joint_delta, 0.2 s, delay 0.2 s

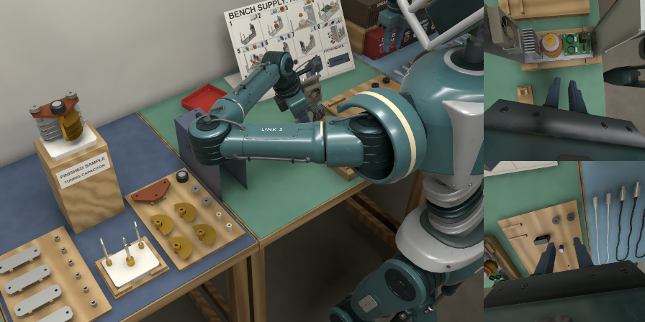R joints 89 58 -86 91 -90 92 -147, 494 -333 157, 0 0 -100, 0 -100 0, 35. L joints 82 49 -85 116 98 -73 -43, 385 102 139, -8 -38 -92, -95 31 -4, 17. Torso joints 453. Base. Camera -459 839 1001, 63 -40 -67, -57 -82 -4

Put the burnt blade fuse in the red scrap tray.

L422583514600479646609498
